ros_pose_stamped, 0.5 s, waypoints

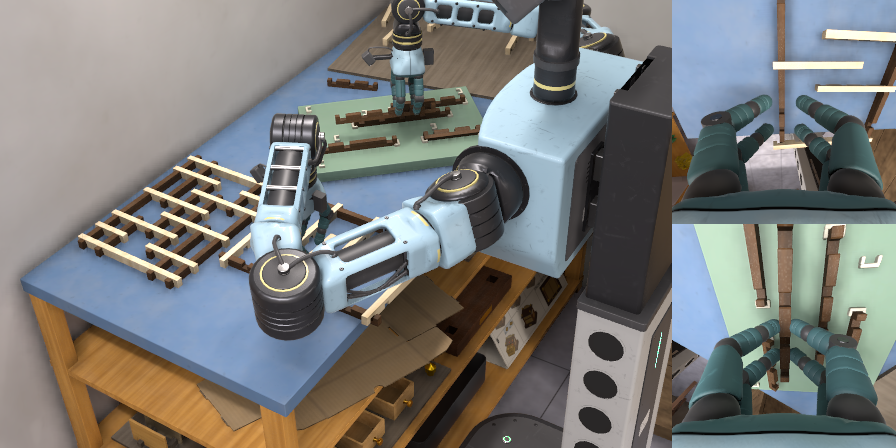R 485 -299 890, -3 9 -100, 64 -76 -9, 6, tips 19 -10 130, 19 12 131, -19 12 131, -19 -10 130. L 383 211 923, 8 -7 -99, -1 -100 7, 24, tips 19 20 130, 19 -20 131, -19 -20 131, -19 20 131. Base. Camera -421 1205 1911, 48 -64 -60, -83 -56 -6
right_pose: {position: {x: 0.4854, y: -0.2988, z: 0.8903}, orientation: {x: -0.939, y: -0.339, z: -0.001, w: 0.048}}
right_gripper: {position: 0.0062}
right_thumb: {thumb_x: 0.0186, thumb_y: -0.0100, thumb_z: 0.1300}
right_index: {index_x: 0.0186, index_y: 0.0124, index_z: 0.1308}
right_middle: {middle_x: -0.0186, middle_y: 0.0121, middle_z: 0.1307}
right_ring: {ring_x: -0.0186, ring_y: -0.0103, ring_z: 0.1303}
left_pose: {position: {x: 0.3828, y: 0.2113, z: 0.9235}, orientation: {x: 0.998, y: -0.003, z: 0.042, w: 0.036}}
left_gripper: {position: 0.0237}
left_thumb: {thumb_x: 0.0186, thumb_y: 0.0199, thumb_z: 0.1305}
left_index: {index_x: 0.0186, index_y: -0.0201, index_z: 0.1308}
left_middle: {middle_x: -0.0186, middle_y: -0.0199, middle_z: 0.1311}
left_ring: {ring_x: -0.0186, ring_y: 0.0203, ring_z: 0.1309}
base: {forward: 0.0000, left: 0.0000, turn_left: 0.000}

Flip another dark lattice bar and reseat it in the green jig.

right_pose: {position: {x: 0.4888, y: -0.3074, z: 0.8558}, orientation: {x: -0.932, y: -0.362, z: -0.019, w: 0.009}}
right_gripper: {position: 0.0000}
right_thumb: {thumb_x: 0.0186, thumb_y: 0.0014, thumb_z: 0.1250}
right_index: {index_x: 0.0186, index_y: -0.0064, index_z: 0.1216}
right_middle: {middle_x: -0.0186, middle_y: -0.0069, middle_z: 0.1214}
right_ring: {ring_x: -0.0186, ring_y: 0.0067, ring_z: 0.1215}
left_pose: {position: {x: 0.3830, y: 0.2117, z: 0.9209}, orientation: {x: 0.999, y: -0.003, z: 0.041, w: 0.028}}
left_index: {index_x: 0.0186, index_y: -0.0192, index_z: 0.1307}
left_middle: {middle_x: -0.0186, middle_y: -0.0199, middle_z: 0.1310}
left_ring: {ring_x: -0.0186, ring_y: 0.0199, ring_z: 0.1308}
base: {forward: 0.0000, left: 0.0001, turn_left: 0.000}
